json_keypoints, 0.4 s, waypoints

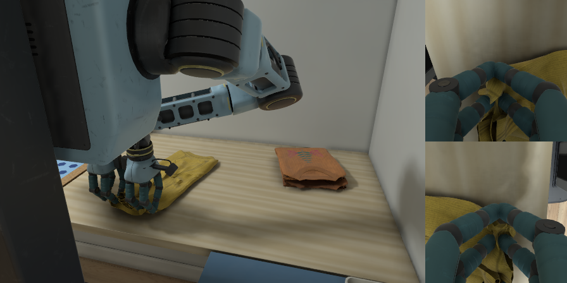R 238 -24 41, 3 0 -100, -99 10 -3, 0, tips 18 -2 131, 19 7 133, -19 9 133, -19 -6 133. L 251 85 41, 3 0 -100, 99 -11 3, 0, tips 18 3 131, 19 -6 133, -19 -8 132, -19 9 132. Base. Camera -328 -364 465, 89 27 -38, 28 -96 -2
{"right": {"points": [234.4, -24.1, 160.9, 248.2, -25.1, 41.3, 228.3, -23.0, 40.6], "thumb": [18.5, -1.6, 131.1], "index": [18.6, 7.1, 132.9], "middle": [-18.6, 8.5, 132.7], "ring": [-18.6, -6.5, 132.6]}, "left": {"points": [247.9, 85.3, 161.0, 261.4, 84.1, 41.3, 241.5, 86.2, 40.7], "thumb": [18.4, 3.1, 130.8], "index": [18.6, -5.6, 132.7], "middle": [-18.6, -7.8, 132.0], "ring": [-18.6, 8.5, 131.8]}, "base": [0.0, 0.0, 0.000]}

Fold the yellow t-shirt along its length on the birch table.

{"right": {"points": [245.4, -24.9, 179.3, 255.0, -25.6, 59.3, 235.1, -23.5, 59.3], "thumb": [18.5, 28.4, 109.1], "index": [18.6, -36.9, 93.9], "middle": [-18.6, -35.3, 94.7], "ring": [-18.6, 36.4, 93.8]}, "left": {"points": [257.0, 84.5, 179.5, 267.4, 83.4, 59.5, 247.5, 85.5, 59.4], "thumb": [18.5, -25.1, 110.2], "index": [18.6, 38.3, 92.8], "middle": [-18.6, 35.5, 95.1], "ring": [-18.6, -34.1, 95.9]}, "base": [0.1, 0.0, 0.000]}
